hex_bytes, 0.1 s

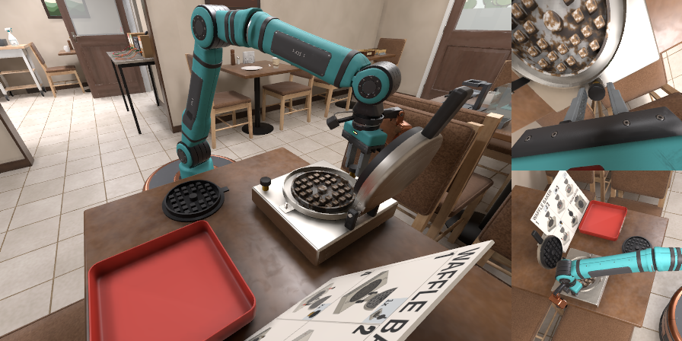R 268 349 553, 0 100 0, -25 -1 97, 37. Camera 1200, -1 54 84, 100 2 0

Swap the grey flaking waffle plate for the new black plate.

8008018008097FFAB6AAA
